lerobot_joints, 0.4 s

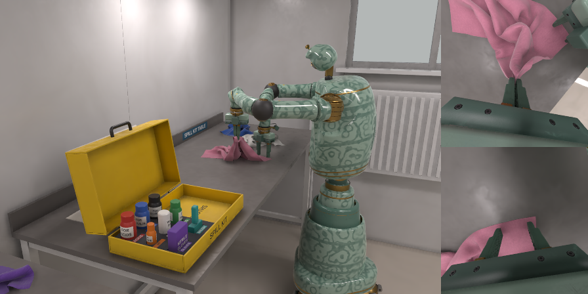R joints 100 10 -108 104 -119 86 10, 395 11 23, 0 1 -100, -87 50 0, 53. L joints 102 33 -89 96 129 -112 8, 514 146 145, 0 0 -100, -100 2 0, 3. Torso joints 288. Base. Camera 147 1962 667, 23 -93 -30, -97 -24 -1
{"right_j1.pos": 99.7, "right_j2.pos": 9.6, "right_j3.pos": -108.0, "right_j4.pos": 104.3, "right_j5.pos": -119.1, "right_j6.pos": 85.5, "right_j7.pos": 10.3, "right_grip.pos": 48, "left_j1.pos": 102.4, "left_j2.pos": 33.2, "left_j3.pos": -89.5, "left_j4.pos": 95.6, "left_j5.pos": 129.4, "left_j6.pos": -111.9, "left_j7.pos": 7.7, "left_grip.pos": 2, "t1.pos": 288.3, "forward.pos": 0.0, "left.pos": 0.0, "turn_left.pos": 0.0}

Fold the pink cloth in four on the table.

{"right_j1.pos": 99.5, "right_j2.pos": 9.5, "right_j3.pos": -108.5, "right_j4.pos": 102.0, "right_j5.pos": -118.6, "right_j6.pos": 85.4, "right_j7.pos": 8.3, "right_grip.pos": 64, "left_j1.pos": 102.4, "left_j2.pos": 33.2, "left_j3.pos": -89.5, "left_j4.pos": 95.6, "left_j5.pos": 129.4, "left_j6.pos": -111.9, "left_j7.pos": 7.7, "left_grip.pos": 1, "t1.pos": 288.3, "forward.pos": 0.0, "left.pos": 0.0, "turn_left.pos": 0.0}
